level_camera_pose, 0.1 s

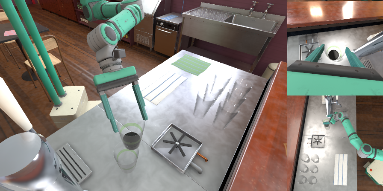R -35 388 301, 33 71 -62, -88 0 -47, 90. Camera 641, 1 67 74, 100 -2 0
R491597325533571438412500453090

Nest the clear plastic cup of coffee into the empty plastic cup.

R487597319533571437411500454088
